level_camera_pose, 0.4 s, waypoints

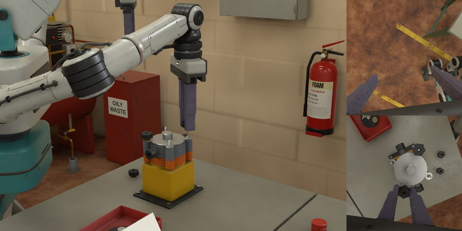R 29 388 1172, 0 100 0, -30 0 96, 26. L -154 276 1742, 0 100 0, 1 0 -100, 128. Camera 572, 0 30 95, 100 2 0
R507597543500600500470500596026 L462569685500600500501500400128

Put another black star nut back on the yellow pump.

R507598543500600500469500595000 L462569686
